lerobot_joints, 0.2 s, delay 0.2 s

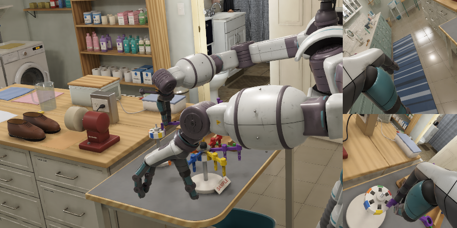R joints 83 34 -82 91 46 -110 123, 743 -208 202, -1 1 -100, 31 -95 -1, 4, tips 21 43 153, 29 67 155, 6 68 154. L joints 84 113 -80 123 84 -46 14, 423 601 335, 0 0 -100, -100 0 0, 119, tips 21 14 152, 30 -130 154, 6 -130 154. Torso joints 554. Base. Camera 2 1582 952, 35 -87 -35, -94 -33 -9
{"right_j1.pos": 83.0, "right_j2.pos": 34.5, "right_j3.pos": -82.3, "right_j4.pos": 91.4, "right_j5.pos": 46.2, "right_j6.pos": -110.1, "right_j7.pos": 123.4, "right_grip.pos": 4, "right_thumb_x.pos": 21.3, "right_thumb_y.pos": 42.7, "right_thumb_z.pos": 152.9, "right_index_x.pos": 29.2, "right_index_y.pos": 66.7, "right_index_z.pos": 154.7, "right_middle_x.pos": 6.2, "right_middle_y.pos": 68.0, "right_middle_z.pos": 154.3, "left_j1.pos": 83.9, "left_j2.pos": 113.0, "left_j3.pos": -80.2, "left_j4.pos": 123.0, "left_j5.pos": 83.7, "left_j6.pos": -46.0, "left_j7.pos": 14.5, "left_grip.pos": 100, "left_thumb_x.pos": 21.5, "left_thumb_y.pos": 13.6, "left_thumb_z.pos": 151.9, "left_index_x.pos": 29.9, "left_index_y.pos": -129.7, "left_index_z.pos": 153.6, "left_middle_x.pos": 5.8, "left_middle_y.pos": -130.2, "left_middle_z.pos": 154.5, "t1.pos": 554.0, "forward.pos": 0.0, "left.pos": 0.0, "turn_left.pos": 0.0}

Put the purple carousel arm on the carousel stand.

{"right_j1.pos": 84.6, "right_j2.pos": 33.2, "right_j3.pos": -85.0, "right_j4.pos": 89.1, "right_j5.pos": 47.7, "right_j6.pos": -111.1, "right_j7.pos": 126.7, "right_grip.pos": 0, "right_thumb_x.pos": 24.4, "right_thumb_y.pos": 66.5, "right_thumb_z.pos": 144.3, "right_index_x.pos": 28.8, "right_index_y.pos": 50.0, "right_index_z.pos": 147.8, "right_middle_x.pos": 6.6, "right_middle_y.pos": 59.7, "right_middle_z.pos": 150.4, "left_j1.pos": 83.9, "left_j2.pos": 112.9, "left_j3.pos": -80.2, "left_j4.pos": 123.0, "left_j5.pos": 83.6, "left_j6.pos": -46.0, "left_j7.pos": 14.5, "left_grip.pos": 100, "left_thumb_x.pos": 21.5, "left_thumb_y.pos": 13.6, "left_thumb_z.pos": 151.9, "left_index_x.pos": 29.9, "left_index_y.pos": -129.7, "left_index_z.pos": 153.6, "left_middle_x.pos": 5.8, "left_middle_y.pos": -130.2, "left_middle_z.pos": 154.5, "t1.pos": 554.3, "forward.pos": 0.0, "left.pos": 0.0, "turn_left.pos": 0.0}
